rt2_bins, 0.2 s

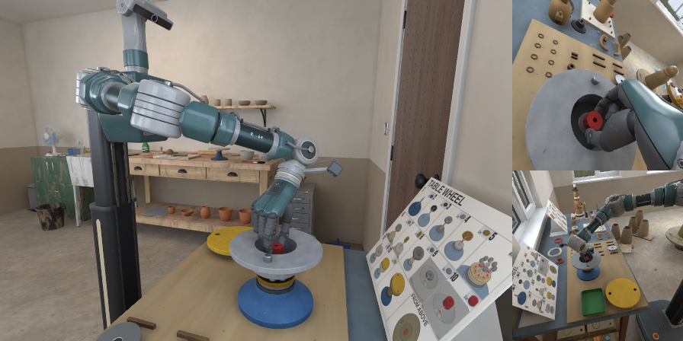R 588 -225 146, -1 -1 -100, -41 -91 1, 15, tips 15 25 124, 15 68 126, 6 43 74, -10 40 66, -22 39 59. Base. Camera 701 -738 400, -29 94 -17, 95 30 1

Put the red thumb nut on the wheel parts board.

0 128 128 128 129 129 159 252 129 132 128 129 123 127 128 128 128 128 128 128 128 128 128 128 128 128
